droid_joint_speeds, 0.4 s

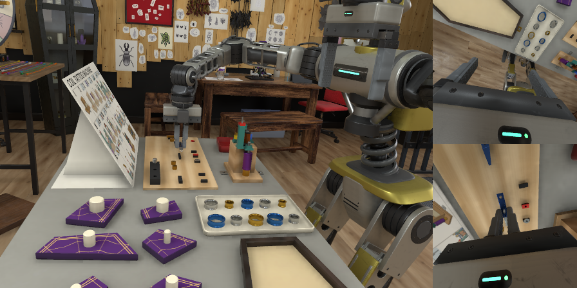R joints 97 57 -110 99 -88 75 -39, 451 -294 50, 0 0 -100, -99 17 0, 11. L joints 131 61 -95 114 122 -109 59, 329 251 319, 0 0 -100, 0 -100 0, 110. Torso joints 403. Base. Camera 728 706 383, -35 -89 -30, -94 35 7

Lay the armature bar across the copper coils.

[0.40, 0.04, 0.09, 0.53, 0.22, 0.33, 0.45, 1.00, 0.01, -0.01, 0.01, -0.02, 0.01, -0.01, 0.00, 0.00, -0.007, 0.000, 0.000, 0.000]
